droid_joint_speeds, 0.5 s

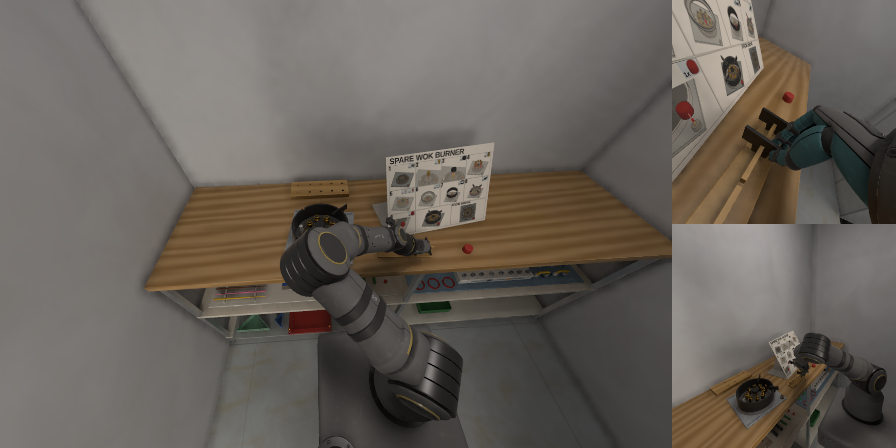R joints -58 55 -67 129 14 14 97, 427 -152 44, 33 -12 -94, -11 -99 9, 2, tips 13 30 105, 20 44 106, 5 45 105. Torso joints 525. Base. Camera 17 153 694, 65 -5 -76, -7 -100 0

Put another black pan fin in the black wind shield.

[-0.11, -0.11, -0.18, 0.02, -0.07, 0.11, -0.06, 1.00, 0.003, 0.026, -0.012, -0.002, -0.013, -0.006, -0.002, -0.013, -0.006, 0.000, 0.000, 0.000, 0.000]
